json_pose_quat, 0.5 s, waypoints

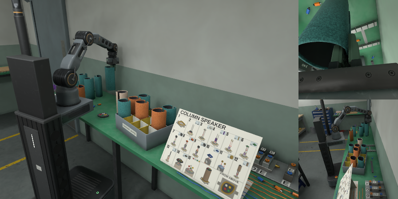R 597 34 308, 0 0 -100, 88 -47 0, 6. Base. Camera -811 -1060 707, 83 43 -36, 47 -88 2
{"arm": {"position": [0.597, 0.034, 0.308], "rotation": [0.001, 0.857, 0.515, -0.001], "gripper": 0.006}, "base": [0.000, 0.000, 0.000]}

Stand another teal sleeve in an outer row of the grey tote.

{"arm": {"position": [0.540, -0.132, 0.386], "rotation": [0.000, 0.858, 0.514, -0.003], "gripper": 0.000}}
